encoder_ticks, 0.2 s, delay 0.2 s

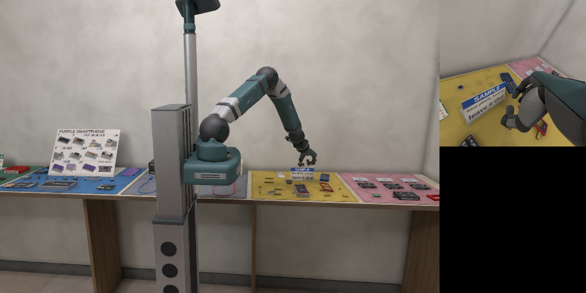R joints -46 50 97 -7 28, 490 484 948, -12 28 -95, 92 40 1, 10, tips 17 28 106, 18 63 107, 7 44 74. Torso joints 743. Base. Camera 209 -1070 1405, -12 97 -22, 99 12 -1
1527,2616,3146,1964,2367,10,17,28,106,18,63,107,7,44,74,743,0,0,2048

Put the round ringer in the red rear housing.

1459,2704,2942,2099,2237,12,17,28,106,16,66,108,6,43,75,743,0,0,2048
